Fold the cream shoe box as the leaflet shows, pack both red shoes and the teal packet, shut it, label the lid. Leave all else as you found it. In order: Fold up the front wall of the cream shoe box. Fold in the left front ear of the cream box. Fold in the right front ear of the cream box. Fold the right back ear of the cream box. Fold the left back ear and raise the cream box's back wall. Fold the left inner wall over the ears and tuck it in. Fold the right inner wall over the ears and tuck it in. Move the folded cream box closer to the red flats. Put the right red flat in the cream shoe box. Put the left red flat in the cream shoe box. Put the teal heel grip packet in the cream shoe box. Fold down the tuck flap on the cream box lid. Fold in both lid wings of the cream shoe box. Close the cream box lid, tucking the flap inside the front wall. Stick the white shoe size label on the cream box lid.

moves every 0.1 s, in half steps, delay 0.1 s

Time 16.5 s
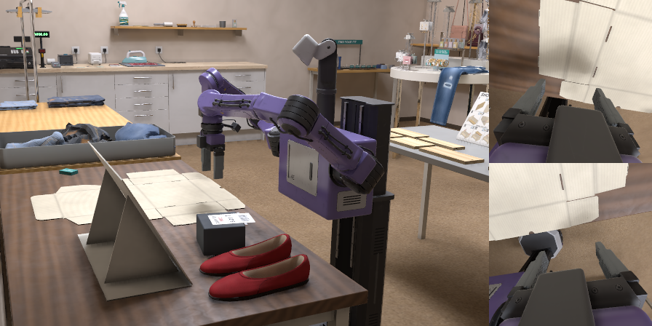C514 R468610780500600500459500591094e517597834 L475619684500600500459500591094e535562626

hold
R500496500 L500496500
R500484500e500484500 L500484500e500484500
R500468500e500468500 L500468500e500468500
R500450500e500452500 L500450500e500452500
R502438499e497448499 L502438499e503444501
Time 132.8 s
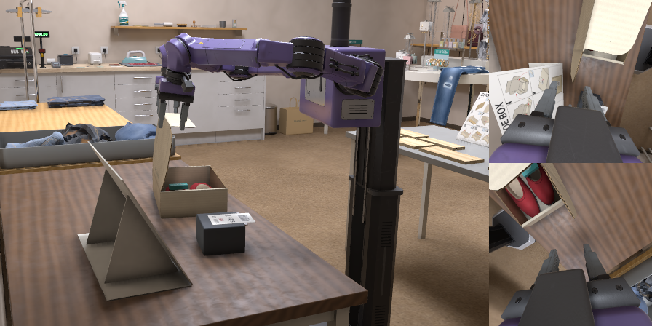C514 R428585764494599485400495505050e495545828 L448578646484598510596513524050e538523622

R462554458497448508500 L512600465508500494500
R479540475498468505500 L508564485
L505530496
R499506498
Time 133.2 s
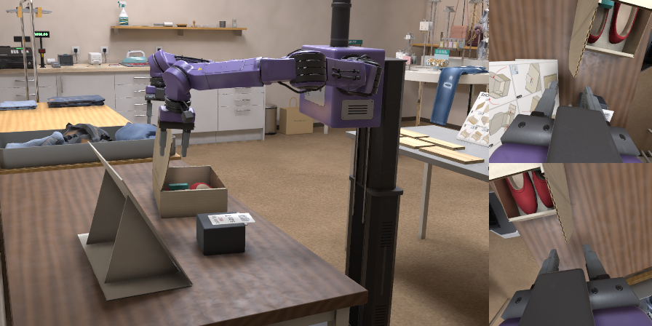C514 R421593757496598482403492476050e491550817 L450594640487598514597509524050e540531619

hold
hold
R506512480497502517500 L492508524498502514500
R511522459493502528480e517530532 L487516546495502527480e520510482
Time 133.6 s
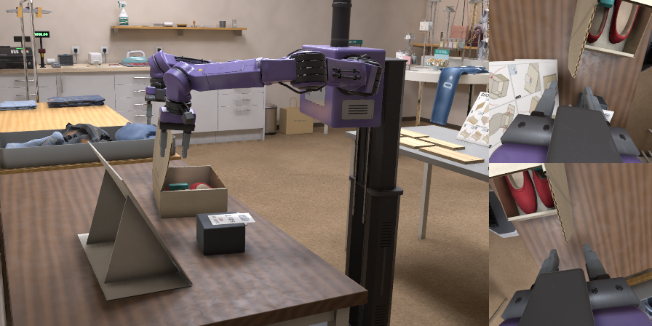C514 R421593757496598481403491476050e491550817 L450594640487598514597509524050e540531619

R515524453493502528500 L487516551495502527500
R512514465494500516464 L492510539497502517460
R506506480 L494504520499500507470
hold
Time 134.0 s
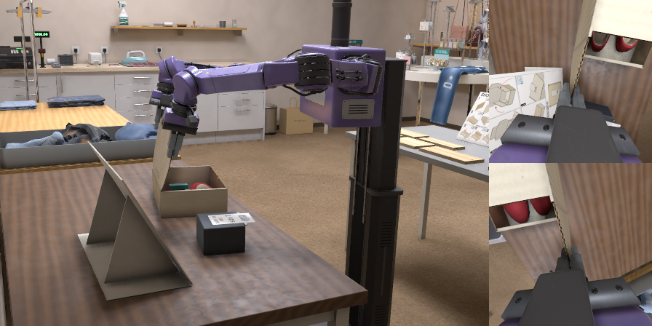C514 R423596751482596479405477477006e493554821 L448596647474596512595522523006e542533617

R501504488
R504504489499502498500 L497506512502498499500
R514506491495518498500 L507508514504482500500
R527510491489540496500 L520510519510462502500
R544514490485566496500e518506538 L534514530516436501500
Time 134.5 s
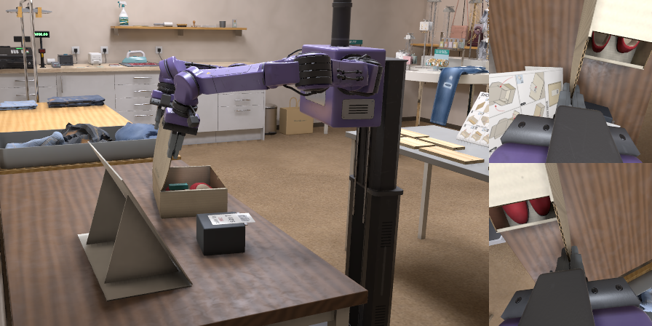C514 R423596751481596479405477480006e493554822 L449596647473596511594523526006e543532617

R557516484480586494500e522510541 L543516539521414503500
R564518476475600494500e518506533 L545518552524400504500e525482488
R564518467474608492500e512502521 L542516560525390506500e513480496
R562514459472612493500e501500502 L536514565527388505500e495476507
